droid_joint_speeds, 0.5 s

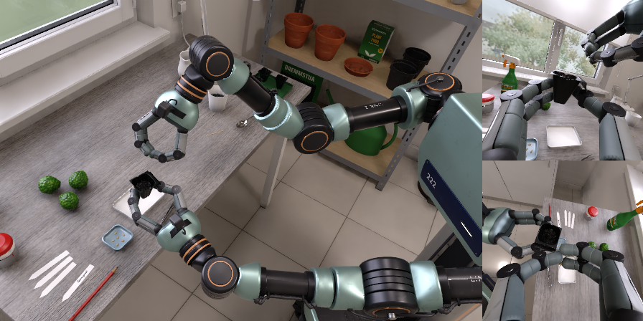R joints 71 1 63 17 -98 43, 764 -179 275, 55 28 -79, 72 -63 28, 0, tips 0 -9 129, 12 4 130, -12 6 131. L joints 58 -17 32 95 -44 2, 776 -135 214, 53 -83 17, -85 -49 20, 25, tips 0 22 146, 12 -21 147, -12 -20 146. Torso joints 543. Camera 769 394 860, -23 -66 -71, -97 22 12

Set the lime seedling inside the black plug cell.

[-0.06, -0.22, 0.04, -0.37, 0.27, 0.69, 1.00, 0.000, 0.000, 0.000, 0.000, 0.000, 0.000, 0.000, 0.000, 0.000, 0.00, 0.00, 0.00, 0.00, 0.00, 0.00, 0.92, 0.000, 0.000, 0.000, 0.000, 0.000, 0.000, 0.000, 0.000, 0.000, 0.000]
